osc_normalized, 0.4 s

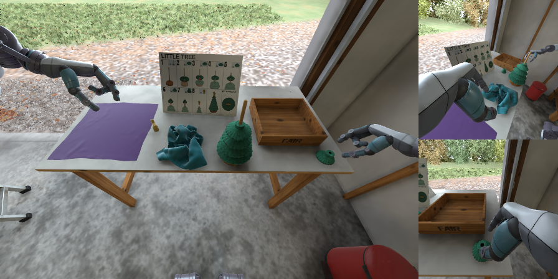R 555 -542 93, 15 49 -86, 96 -27 1, 31, tips 22 22 154, 22 93 155, 9 54 93. L 628 355 259, -42 -48 -77, -75 66 1, 31, tips 21 -22 153, 22 -94 155, 9 -54 93. Base. Head 0 52. Camera 218 0 563, 62 0 -78, 0 -100 0

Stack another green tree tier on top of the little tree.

[-0.002, 0.001, -0.036, 0.000, 0.000, 0.000, 0.48, 0.000, 0.000, 0.000, 0.000, 0.000, 0.000, 0.000, 0.000, 0.000, 0.000, 0.000, 0.000, 0.000, 0.000, 0.000, 0.48, 0.000, 0.000, 0.000, 0.000, 0.000, 0.000, 0.000, 0.000, 0.000, 0.000, 0.000, 0.000, 0.000, 0.000]
